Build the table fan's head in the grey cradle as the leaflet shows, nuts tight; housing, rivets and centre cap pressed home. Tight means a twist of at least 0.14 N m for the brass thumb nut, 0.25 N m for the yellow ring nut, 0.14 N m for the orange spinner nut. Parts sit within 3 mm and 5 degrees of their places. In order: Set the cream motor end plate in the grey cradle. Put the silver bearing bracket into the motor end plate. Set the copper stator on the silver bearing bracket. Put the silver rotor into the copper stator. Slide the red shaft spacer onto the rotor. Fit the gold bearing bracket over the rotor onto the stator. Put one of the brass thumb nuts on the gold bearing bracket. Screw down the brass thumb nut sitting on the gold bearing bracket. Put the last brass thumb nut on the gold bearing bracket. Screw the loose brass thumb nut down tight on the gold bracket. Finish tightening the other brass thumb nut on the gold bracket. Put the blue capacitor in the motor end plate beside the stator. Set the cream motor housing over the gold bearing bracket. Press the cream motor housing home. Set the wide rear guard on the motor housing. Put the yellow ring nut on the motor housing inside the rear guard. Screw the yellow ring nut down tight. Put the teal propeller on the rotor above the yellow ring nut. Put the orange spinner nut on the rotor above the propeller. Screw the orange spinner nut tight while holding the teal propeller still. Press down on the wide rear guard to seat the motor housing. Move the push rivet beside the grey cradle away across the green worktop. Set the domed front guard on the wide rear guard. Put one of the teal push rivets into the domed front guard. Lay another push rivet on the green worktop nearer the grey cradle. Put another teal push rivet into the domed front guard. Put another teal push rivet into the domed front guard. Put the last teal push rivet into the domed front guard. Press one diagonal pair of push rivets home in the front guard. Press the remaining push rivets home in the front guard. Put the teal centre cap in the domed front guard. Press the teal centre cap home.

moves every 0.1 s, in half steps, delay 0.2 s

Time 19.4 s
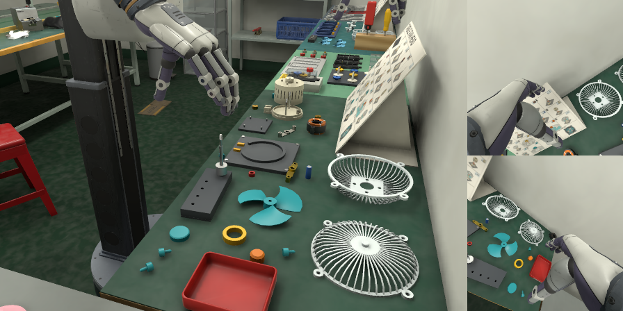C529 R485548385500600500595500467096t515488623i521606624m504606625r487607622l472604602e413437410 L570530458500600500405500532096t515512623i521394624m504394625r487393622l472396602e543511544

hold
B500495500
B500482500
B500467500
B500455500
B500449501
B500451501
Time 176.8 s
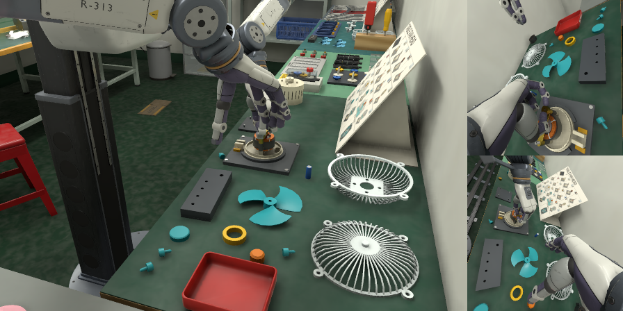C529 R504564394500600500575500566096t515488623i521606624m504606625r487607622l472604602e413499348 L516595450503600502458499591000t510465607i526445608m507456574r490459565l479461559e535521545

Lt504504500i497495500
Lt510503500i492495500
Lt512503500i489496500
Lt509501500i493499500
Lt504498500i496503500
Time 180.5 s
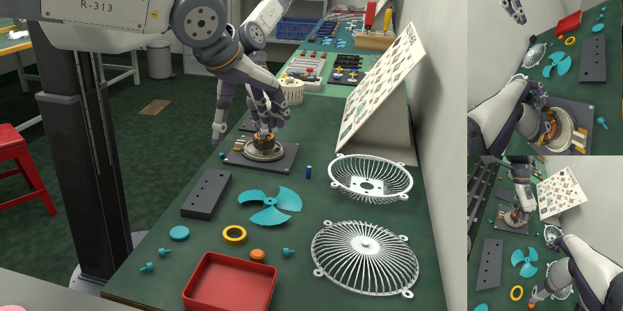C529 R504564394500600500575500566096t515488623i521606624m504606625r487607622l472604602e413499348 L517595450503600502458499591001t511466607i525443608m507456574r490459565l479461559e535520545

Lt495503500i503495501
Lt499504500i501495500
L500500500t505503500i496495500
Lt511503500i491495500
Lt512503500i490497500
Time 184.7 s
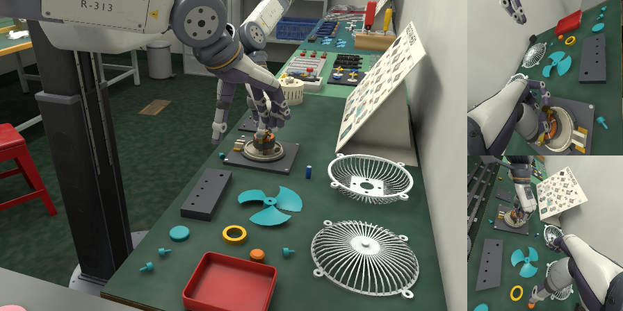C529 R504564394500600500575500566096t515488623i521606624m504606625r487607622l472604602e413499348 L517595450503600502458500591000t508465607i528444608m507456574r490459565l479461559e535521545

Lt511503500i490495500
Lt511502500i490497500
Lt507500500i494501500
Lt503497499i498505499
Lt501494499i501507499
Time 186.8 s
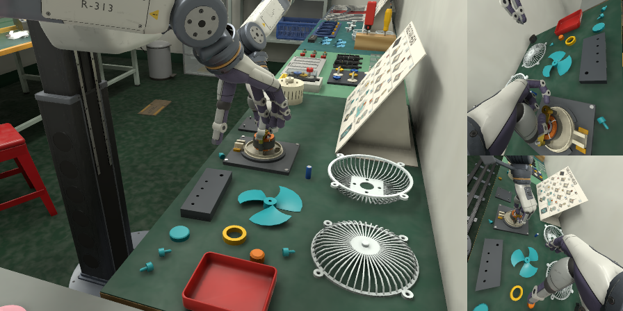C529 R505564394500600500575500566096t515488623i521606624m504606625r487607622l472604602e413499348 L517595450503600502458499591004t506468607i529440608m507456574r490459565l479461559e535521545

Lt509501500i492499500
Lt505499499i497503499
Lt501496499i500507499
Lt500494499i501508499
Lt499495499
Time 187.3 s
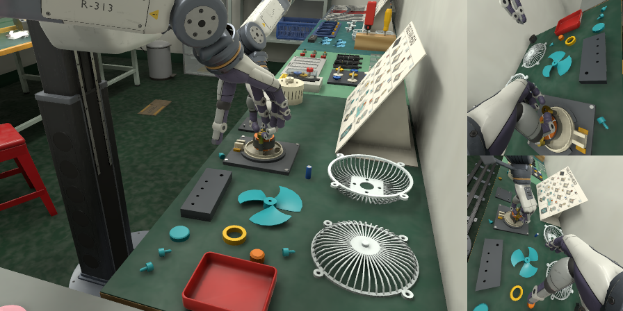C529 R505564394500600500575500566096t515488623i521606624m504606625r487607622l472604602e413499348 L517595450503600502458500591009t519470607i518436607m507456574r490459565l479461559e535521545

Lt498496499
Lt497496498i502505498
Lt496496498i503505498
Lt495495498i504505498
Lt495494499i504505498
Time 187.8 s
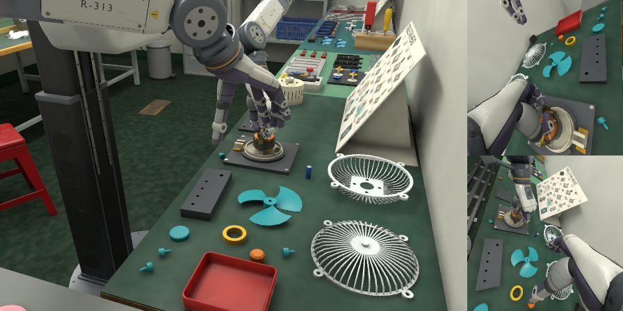C529 R505564394500600500575500566096t515488623i521606624m504606625r487607622l472604602e413499348 L517595450503600502458500591004t517468607i519440608m507456574r490459565l479461559e535520545

Lt496494499i503506498
Lt497493498i502506498
hold
Lt497500500i503499500
Lt496502500i504496500
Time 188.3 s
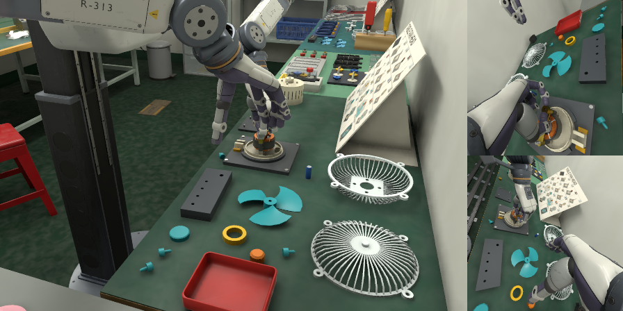C529 R504564394500600500575500566096t515488623i521606624m504606625r487607622l472604602e413499348 L517595450503600502458500591001t510466607i526444608m507456574r490459565l479461559e535521545

Lt496503500
Lt501504500i499495500
Lt507504500i493495500
Lt512503500i489495500
Lt511502500i491498500
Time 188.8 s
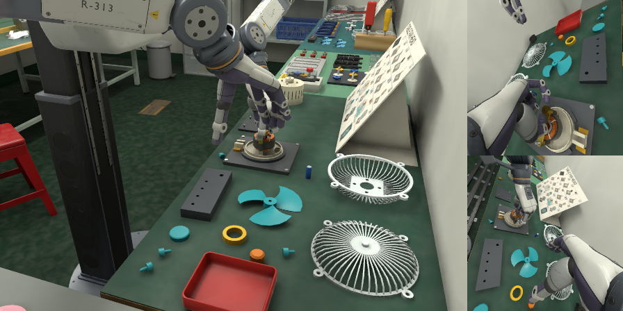C529 R505564394500600500575500566096t515488623i521606624m504606625r487607622l472604602e413499348 L517595450503600502458499591005t508468607i528439608m507456574r490459565l479461559e535521545

Lt506499500i495502500
Lt502497499i499505499
Lt500494499i501508499
Lt499495499
Li501505499
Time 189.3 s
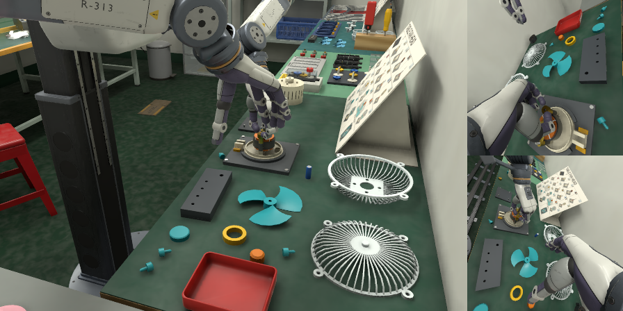C529 R505564394500600500575500566096t515488623i521606624m504606625r487607622l472604602e413499348 L517595450503600502458500591006t519469607i518439607m507456574r490459565l479461559e535521545

Lt497496498
Lt496496498i502505498
Lt495495498i503505498
Lt495495498i504505498
Lt496494499i504506498
Lt497494499i503506498
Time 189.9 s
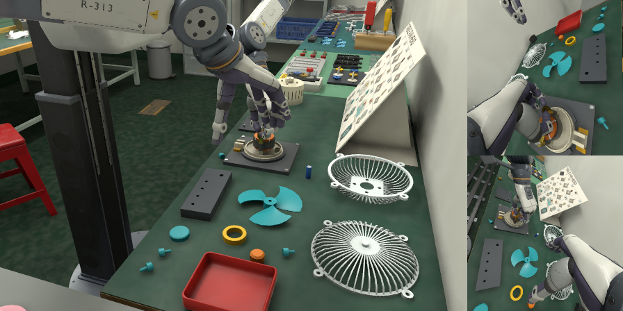C529 R505564394500600500575500566096t515488623i521606624m504606625r487607622l472604602e413499348 L517595450503600502458500591004t516468607i520441608m507456574r490459565l479461559e535521545

Lt498493498
Lt497499500i502501500
Lt496502500i503497500
Lt496503500i504496500
Lt499503500i501495500
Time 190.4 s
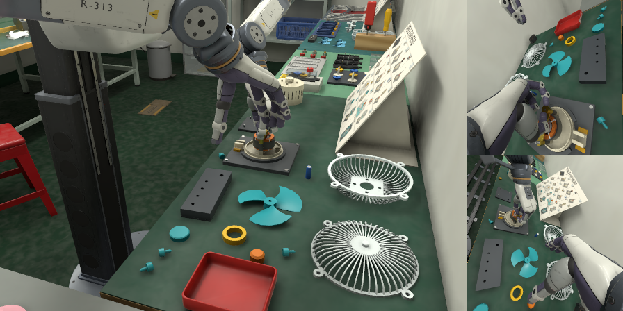C529 R504564394500600500575500566096t515488623i521606624m504606625r487607622l472604602e413499348 L517595450503600502458499591000t510465607i526444608m507456574r490459565l479461559e535521545

Lt505503500i496495500
Lt510503500i490495500
Lt512503500i490497500
Lt508501499i493500499
Lt504498499i498504499
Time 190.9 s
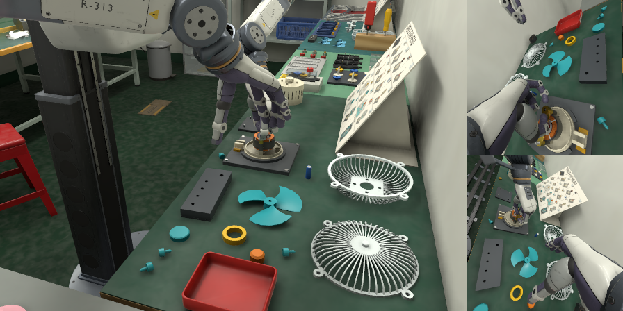C529 R505564394500600500575500566096t515488623i521606624m504606625r487607622l472604602e413499348 L517595450503600502458500591008t511470607i524437608m507456574r490459565l479461559e535521545

Lt501495499i501507499
Lt500494499i501507499
Lt499495499
Lt498496499
Lt497496498i502505498
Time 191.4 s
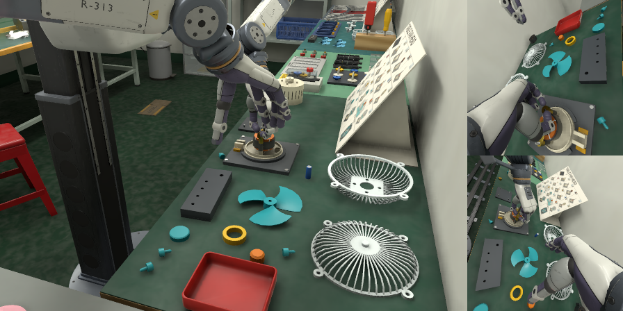C529 R505564394500600500575500566096t515488623i521606624m504606625r487607622l472604602e413499348 L517595450503600502458500591005t519468607i519440608m507456574r490459565l479461559e535521545

Lt495496498i503505498
Lt495495498i504505498
Lt495494498i504506498
Lt496494498i503506498
Lt497493498i502506498
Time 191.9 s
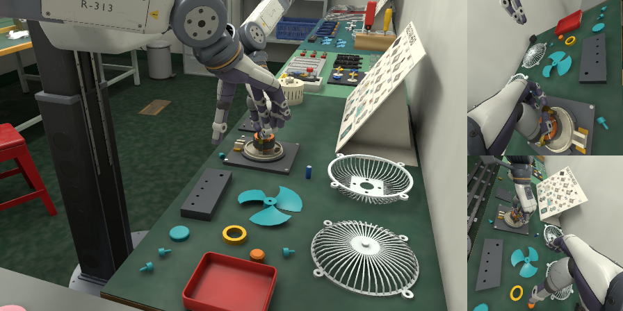C529 R505564394500600500575500566096t515488623i521606624m504606625r487607622l472604602e413499348 L517595450503600502458500591004t515467607i522441608m507456574r490459565l479461559e535521545

hold
Lt496500500i503498500
Lt495503500i503495501
Lt497503500
Lt503504500i498494500
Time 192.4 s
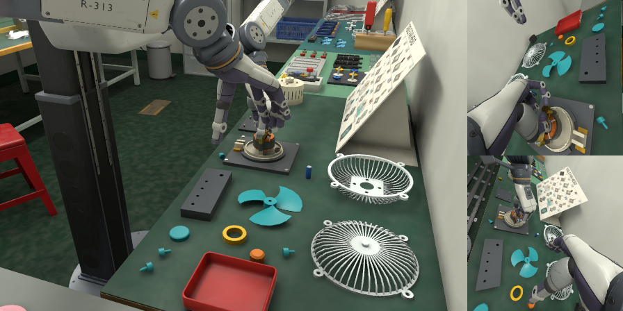C529 R504564394500600500575500566096t515488623i521606624m504606625r487607622l472604602e413499348 L517595450503600502458500591000t509465607i527444607m507456574r490459565l479461559e535521545

Lt509503500i493495500
Lt512503500i489496500
Lt510501500i492499500
Lt505499499i496502499
Lt501496499i499506499
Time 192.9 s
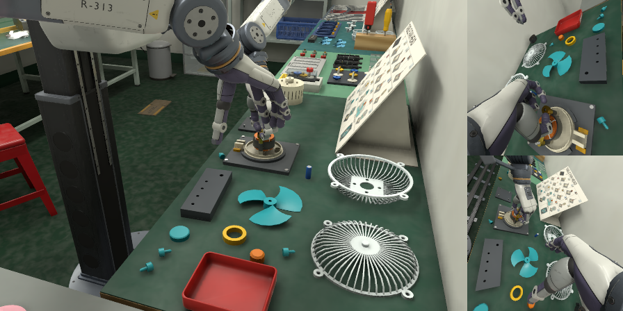C529 R505564394500600500575500566096t515488623i521606624m504606625r487607622l472604602e413499348 L517595450503600502458500591009t516470607i520436608m507456574r490459565l479461559e535521545

Lt500494499i501508499
Lt499495499
Lt499496499
Lt497496499i501505498
Lt496496499i502505498
Lt495495498i503505497
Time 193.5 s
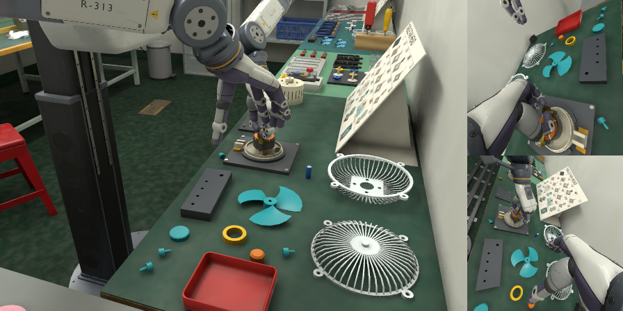C529 R505564394500600500575500566096t515488623i521606624m504606625r487607622l472604602e413499348 L517595450503600502458500591005t519468607i518440608m507456574r490459565l479461559e535520545

Lt495495498i504506498
Lt496494498i504506498
Lt497493498i503506498
Lt498493498
Lt497499500i503500500
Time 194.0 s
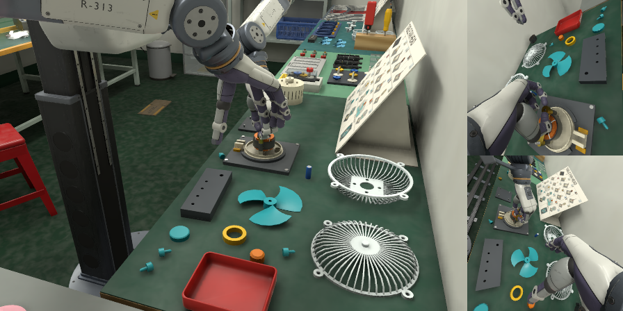C529 R504564394500600500575500566096t515488623i521606624m504606625r487607622l472604602e413499348 L517595450503600502458500591003t512467607i524442608m507456574r490459565l479461559e535521545

Lt496502500i504497500
Li503495500
Lt500504499i500495500
Lt506504499i494495500
Lt511504500i490496500
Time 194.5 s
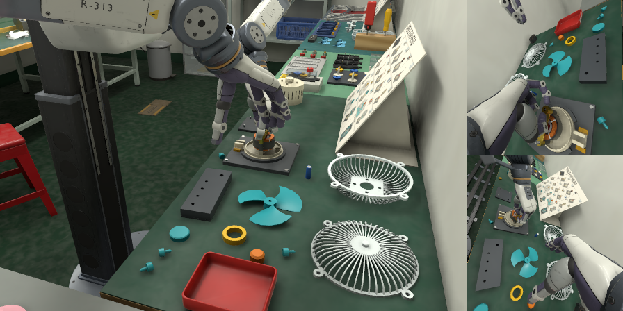C529 R505564394500600500575500566096t515488623i521606624m504606625r487607622l472604602e413499348 L517595450503600502458500591003t507467607i529442608m507456574r490459565l479461559e535521545

Lt511503500i490497500
Lt507500500i494501500
Lt503497499i499504499
Lt501494499i501507499
Lt499494499i501507498
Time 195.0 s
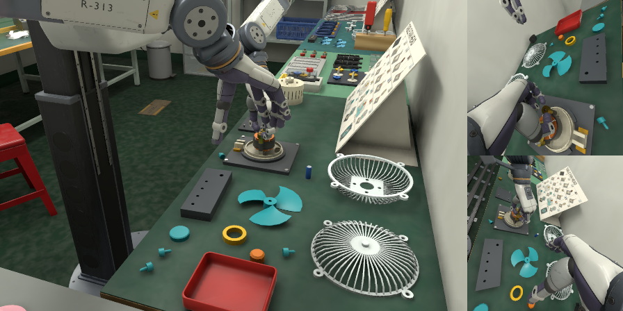C529 R505564394500600500575500566096t515488623i521606624m504606625r487607622l472604602e413499348 L517595450503600502458500591010t519471606i518436608m507456574r490459565l479461559e535521545

Li500505499
L500502500t498496499i501504499
Lt497497499i502502500
Lt496497499i503501500
Lt495496499i503501500
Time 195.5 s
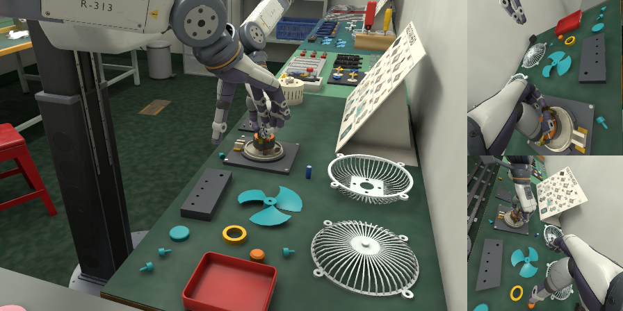C529 R504564394500600500575500566096t515488623i521606624m504606625r487607622l472604602e413499348 L517595450503600502458500591001t518467606i519444606m507456574r490459565l479461559e535521545

Lt495495499i503501500
Li503502500
Lt497495499
Lt496500500i503498502
Lt495502500i505495502
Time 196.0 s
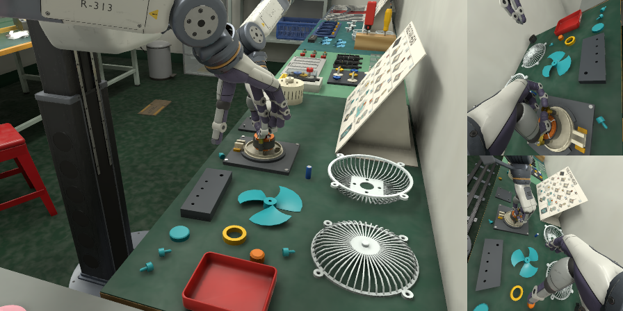C529 R504564394500600500575500566096t515488623i521606624m504606625r487607622l472604602e413499348 L516595450503600502458500591000t512465607i524446606m507456574r490459565l479461559e535521545

Lt494503500i505493502
Lt498503500i503493501
Lt504504500i497494501
Lt510504500i492495500
Lt512503500i489497500
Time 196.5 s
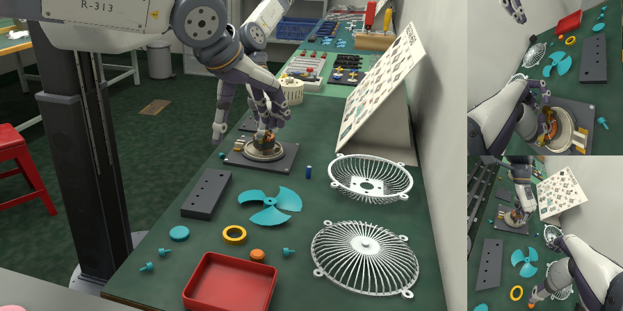C529 R505564394500600500575500566096t515488623i521606624m504606625r487607622l472604602e413499348 L517595450503600502458500591004t506467607i529441608m507456574r490459565l479461559e535521545

Lt509501500i492499500
Lt504498499i496503499
Lt501495499i500507499
Lt500494499i501508499
Lt499495499i501506499
